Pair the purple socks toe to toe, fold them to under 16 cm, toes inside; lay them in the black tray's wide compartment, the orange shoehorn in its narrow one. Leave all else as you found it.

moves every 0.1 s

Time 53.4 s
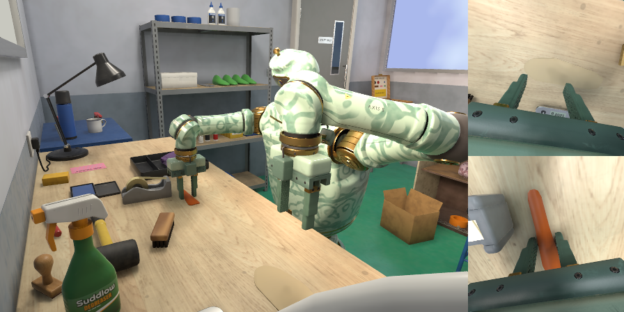C517 R462606477500600500587500549031e453563546 L529571378500600500548500412062e599534387

hold
R500500501499500500495
hold
R500498500500500500500
R501488500
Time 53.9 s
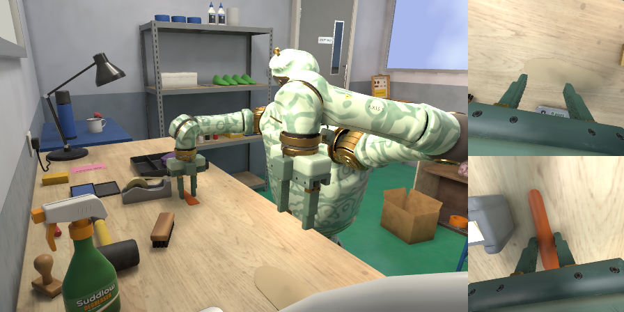C517 R462606477500600500587500549029e453563546 L529571378500600500548500412062e599534387

R501475501
R501463501
R500455502
R494454508
R487458516
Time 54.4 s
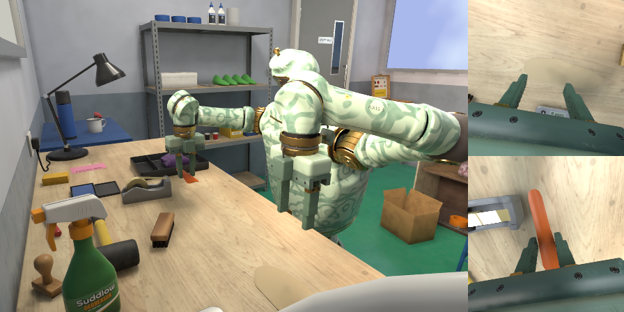C517 R461586478500600500587500549029e454549547 L529571378500600500548500412062e599534387

R478472528
R470488537
R466497540
R466499540
R466500541
